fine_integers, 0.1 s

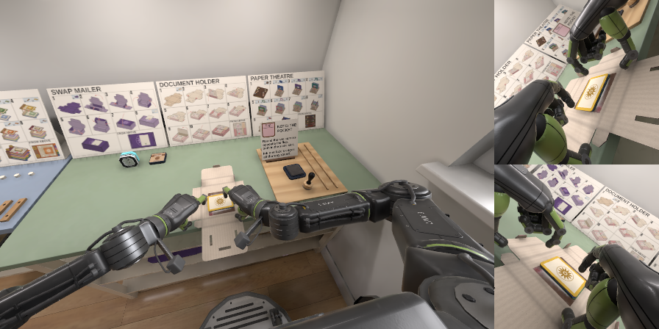R 408 -27 829, 34 31 -89, 82 37 44, 39, tips 15 10 115, 15 84 117, 6 44 75, -10 40 66, -21 39 59. L 404 84 829, 38 -15 -91, -65 66 -38, 39, tips 15 -10 115, 15 -84 116, 6 -44 74, -10 -40 66, -21 -39 60. Base. Head -12 44. Camera 101 -17 1316, 70 -15 -70, -21 -98 0
40772,-2728,82872,15565,24872,6828,3925,1497,963,11549,1487,8416,11657,608,4359,7469,-996,3981,6574,-2091,3927,5944,40395,8409,82926,-11076,25817,-4235,3949,1503,-954,11523,1540,-8432,11596,607,-4374,7409,-964,-4004,6580,-2100,-3901,5963,0,0,0,-2111,7687

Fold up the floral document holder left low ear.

40887,-2519,82379,15554,24880,6816,3922,1481,1031,11613,1484,8421,11652,608,4361,7417,-1006,3976,6573,-2054,3933,5956,40511,8618,82432,-11039,25808,-4236,3964,1508,-919,11503,1540,-8460,11653,605,-4374,7418,-977,-3945,6616,-2164,-3900,5976,-13,11,2,-2102,7685
